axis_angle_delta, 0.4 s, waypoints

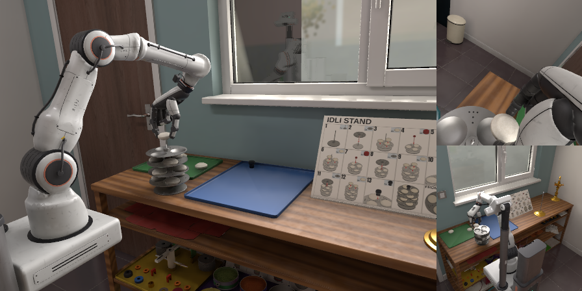R 554 30 1033, -19 -2 -98, -9 100 -1, 29, tips 21 32 176, 21 101 178, 9 63 95, -14 59 84, -31 58 76. Base. Camera -398 -873 1312, 80 55 -25, 55 -83 -6

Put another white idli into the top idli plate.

position: -1.6 0.2 0.2; rotation: -0.02 0.42 0.91 3.8; gripper: 1.4; thumb: 0.0 0.3 0.0; index: 0.0 -0.3 -0.1; middle: 0.0 0.0 0.0; ring: 0.0 0.0 0.0; little: 0.1 0.0 0.0
base: 0.0 0.0 0.0
